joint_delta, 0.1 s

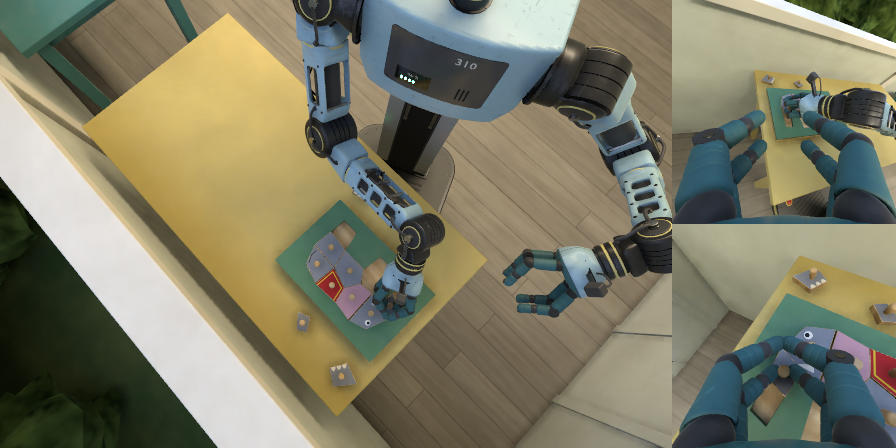R joints 29 -9 -57 84 -15 -81 144, 518 100 65, 68 5 -73, 8 -100 0, 0, tips 19 -6 128, 19 5 128, -19 12 130, -19 -12 130. L joints -20 41 40 134 -87 78 -102, 405 281 248, 56 -64 -52, -58 -76 30, 38, tips 19 27 131, 19 -27 131, -19 -27 131, -19 27 131. Torso joints 681. Base. Camera 571 0 976, -20 -9 -97, -38 92 -1

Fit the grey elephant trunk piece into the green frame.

R498500499495498507503500t500506497i500490495m500483492r500516492 L500500500500500500500499t500500500i500500500m500500500r500500500 B500500500
